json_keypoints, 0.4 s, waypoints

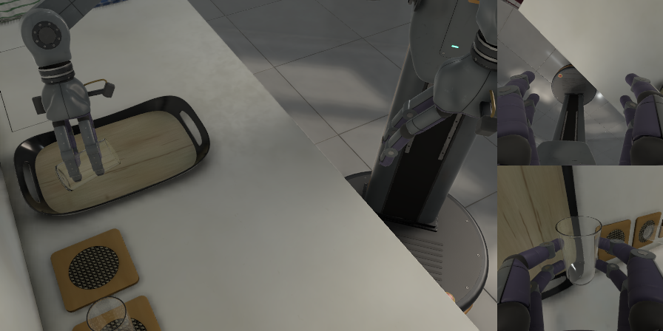R 459 -713 108, 30 23 -93, 73 57 37, 52, tips 22 -36 175, 22 35 175, -22 36 175, -22 -37 175. L 448 -66 313, 0 0 -100, 0 -100 0, 151, tips 22 88 176, 22 -88 176, -22 -88 176, -22 88 176. Camera 992 -209 828, -64 -19 -74, -29 96 0
{"right": {"points": [423.9, -739.8, 219.4, 433.0, -733.0, 94.6, 486.0, -692.1, 121.6], "thumb": [22.2, -36.1, 175.0], "index": [22.1, 35.3, 175.1], "middle": [-22.1, 36.0, 175.2], "ring": [-22.1, -36.8, 175.1]}, "left": {"points": [448.4, -65.9, 433.0, 448.5, -151.5, 313.0, 448.3, 19.8, 313.0], "thumb": [22.1, 87.6, 175.9], "index": [22.1, -87.6, 175.9], "middle": [-22.1, -87.6, 175.9], "ring": [-22.1, 87.7, 175.9]}}

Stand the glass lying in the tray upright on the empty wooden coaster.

{"right": {"points": [459.6, -749.9, 237.8, 476.4, -699.8, 126.2, 526.0, -688.7, 153.6], "thumb": [22.1, -8.3, 165.5], "index": [22.1, -5.1, 158.6], "middle": [-22.1, -5.7, 158.6], "ring": [-22.1, 4.5, 159.5]}, "left": {"points": [448.1, -65.5, 433.2, 448.1, -151.1, 313.2, 448.0, 20.2, 313.2]}}
